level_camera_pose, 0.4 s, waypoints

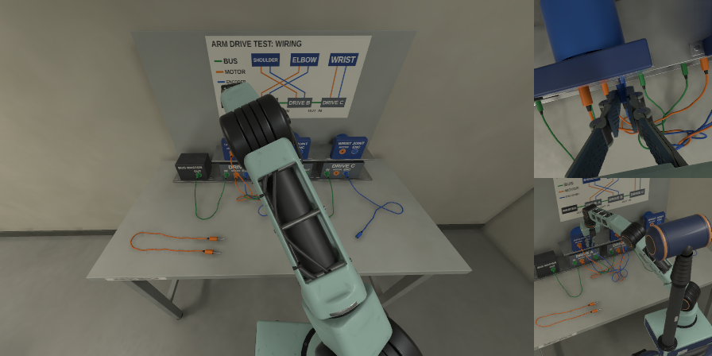R -100 470 674, 0 96 28, 100 -1 2, 12. Base. Camera 663, 0 67 74, 100 0 0
R475618419500596528600499502012 B500500500

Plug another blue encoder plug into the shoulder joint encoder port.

R475618422500596529600499502000
